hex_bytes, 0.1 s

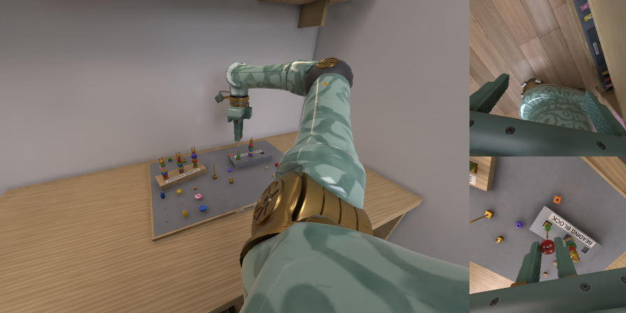R 15 297 631, 0 100 0, 32 0 95, 21. L -301 704 -154, 0 100 0, 28 0 96, 110. Base. Head -74 32. Camera 1286, 0 53 85, 100 0 0

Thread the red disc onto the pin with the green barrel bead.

7F47F888E800800800FFF800800800800800800000800800800800800
